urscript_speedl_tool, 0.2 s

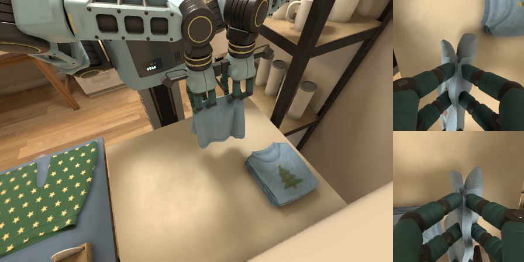R -11 367 375, 0 100 0, -34 0 94, 1, tips 20 -3 131, 19 13 131, -19 18 129, -19 0 129. L 86 367 412, -1 100 0, 34 0 -94, 2, tips 18 8 130, 19 -10 131, -19 -12 132, -19 6 131. Base. Camera 643, -6 78 62, 100 7 0

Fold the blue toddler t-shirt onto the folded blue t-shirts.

speedl(in_tool([-0.002, 0.000, 0.000, 0.00, 0.00, 0.00]), a=5) # right
rq_move(255) # right
set_thumb([0.000, 0.000, 0.000]) # right
set_index([0.000, 0.000, 0.000]) # right
set_middle([0.000, 0.000, 0.000]) # right
set_ring([0.000, 0.000, 0.000]) # right
speedl(in_tool([0.002, 0.000, 0.000, 0.00, 0.00, 0.00]), a=5) # left
rq_move(255) # left
set_thumb([0.000, 0.000, 0.000]) # left
set_index([0.000, 0.000, 0.000]) # left
set_middle([0.000, 0.000, 0.000]) # left
set_ring([0.000, 0.000, 0.000]) # left
set_base([0.023, 0.030, 0.02])
